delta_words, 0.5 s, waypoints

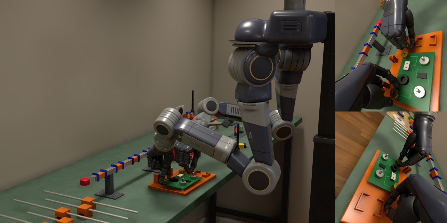R 80 509 1556, -1 100 0, -67 -1 -75, 0, tips 15 39 121, 17 52 123, 6 43 73, -10 40 64, -21 40 58. L -4 494 1432, 0 100 0, 20 0 -98, 2, tips -1 -36 125, 29 -60 125, 7 -45 70, -10 -41 63, -21 -40 57. Base. Camera 533, 0 19 98, 100 -1 0

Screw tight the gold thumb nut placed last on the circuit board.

R down 14 away 1 tipright 1 open 5t500494503i498508503m500500500r500500500l500500500 L left 1 down 1 tipaway 0 open 10t517504499i486496499m500500500r500500500l500500500 B500500500
